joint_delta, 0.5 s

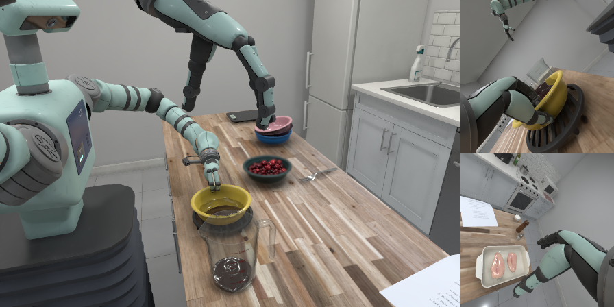R joints 32 132 -2 104 -111 109 -153, 337 -458 469, 0 0 -100, 67 -74 0, 81, tips 13 -10 103, 18 89 104, 3 90 105. L joints 56 57 -79 101 -26 33 68, 399 52 59, 1 -57 -82, -2 82 -57, 5, tips 15 -15 107, 17 -33 91, 5 -33 89. Torso joints 334. Camera 271 -773 561, 20 89 -41, 97 -23 -4

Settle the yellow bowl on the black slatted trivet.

R502500499501500500500500 L499500501501501500499495t497463488i499511488m499506496
